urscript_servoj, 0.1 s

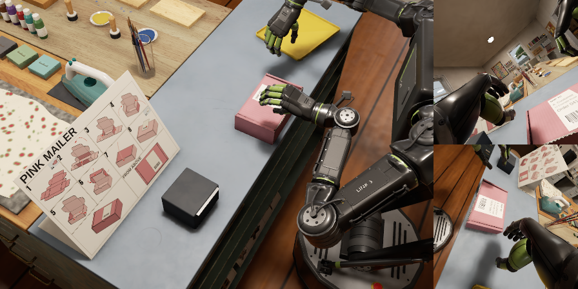R joints 62 49 -41 108 83 -95 -6, 449 -207 1013, -10 -15 -98, 55 82 -19, 54, tips 15 12 124, 21 82 125, 4 81 125, -13 82 122, -27 85 109. L joints 58 43 -83 144 159 85 -101, 439 67 1028, 74 -17 -66, -64 16 -75, 40, tips 15 -19 124, 21 -74 125, 4 -74 125, -13 -74 122, -27 -77 110. Torso joints 409. Base. Camera 341 941 1955, 18 -59 -79, -96 -28 -1
servoj([1.0886, 0.8487, -0.7185, 1.8924, 1.4446, -1.6522, -0.1056]) # right
rq_move(111) # right
set_thumb([0.015, 0.012, 0.124]) # right
set_index([0.021, 0.082, 0.125]) # right
set_middle([0.004, 0.081, 0.125]) # right
set_ring([-0.013, 0.082, 0.122]) # right
set_little([-0.027, 0.085, 0.109]) # right
servoj([1.0044, 0.7483, -1.4416, 2.5121, 2.7681, 1.4809, -1.7556]) # left
rq_move(150) # left
set_thumb([0.015, -0.019, 0.124]) # left
set_index([0.021, -0.074, 0.125]) # left
set_middle([0.004, -0.074, 0.125]) # left
set_ring([-0.013, -0.074, 0.122]) # left
set_little([-0.027, -0.077, 0.110]) # left
set_torso([0.409])
set_base([0.000, 0.000, 0.0000])

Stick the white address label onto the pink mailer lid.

halt
